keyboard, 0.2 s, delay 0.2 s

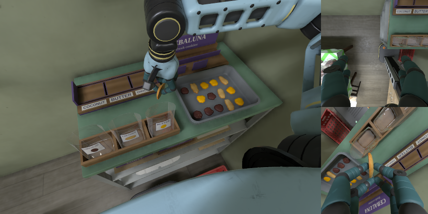R 0 348 305, -3 99 17, -93 -9 36, 6, tips 19 -18 130, 19 4 129, -19 5 131, -19 -6 130. L -394 195 81, 0 100 0, 94 0 34, 112, tips 19 66 131, 19 -66 131, -19 -66 131, -19 66 131. Base. Head -20 57. Camera 1416, 0 84 54, 100 0 0

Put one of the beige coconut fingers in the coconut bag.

R> a16 s14 e8 l2 x5
